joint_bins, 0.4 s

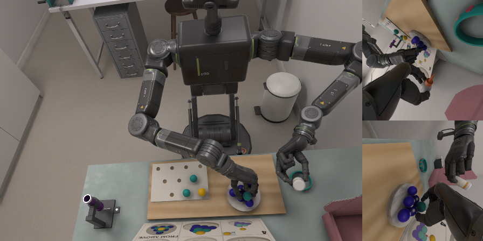R joints 76 15 -67 83 68 -54 -51, 585 85 64, 60 11 -79, -18 98 0, 21, tips 14 22 124, 15 71 126, 7 44 64, -10 42 57, -22 41 51. L joints 102 71 -109 121 -11 -18 -14, 569 230 163, 100 3 10, -6 91 41, 27, tips 15 -24 124, 23 -66 126, 7 -66 125, -10 -42 59, -21 -41 54. Torso joints 242. Base. Camera 845 -33 930, -56 -12 -82, -2 99 -13

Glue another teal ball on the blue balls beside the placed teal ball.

130 128 129 129 129 126 129 66 129 127 128 128 129 128 127 127 133 128 126 132 129 127 133 128 128 128 128 128 128 128 32 128 128 128 128 128 128 128 128 128 128 128 128 128 128 128 128 128 128 128
